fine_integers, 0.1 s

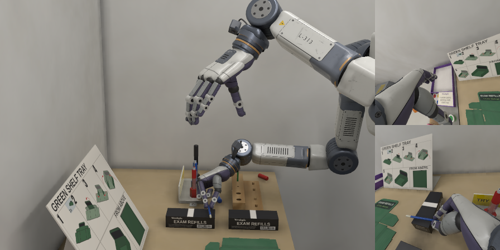R 449 -410 46, 34 63 -70, 88 -47 2, 0, tips 15 36 125, 17 52 126, 6 44 69, -10 41 61, -21 40 55. L 625 -8 452, 0 0 -100, -100 0 0, 96, tips 15 12 123, 21 -106 124, 4 -106 125, -13 -107 122, -28 -104 102. Base. Camera 1090 915 718, -38 -88 -27, -92 40 0
44864,-41030,4572,-22094,-13417,-9415,0,1514,3611,12476,1658,5202,12565,631,4364,6866,-959,4101,6115,-2111,3972,5546,62497,-834,45162,22212,-22209,-5,9600,1509,1198,12309,2107,-10567,12423,400,-10621,12529,-1252,-10688,12155,-2813,-10439,10221,0,0,0

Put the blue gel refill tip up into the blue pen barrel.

44862,-41030,4872,-22087,-13420,-9407,0,1599,4262,12293,1672,5153,12483,629,4359,6869,-969,4140,6109,-2083,4041,5540,62498,-841,45164,22205,-22215,-6,9600,1509,1198,12309,2107,-10567,12423,399,-10621,12529,-1252,-10688,12155,-2813,-10439,10221,0,5,2
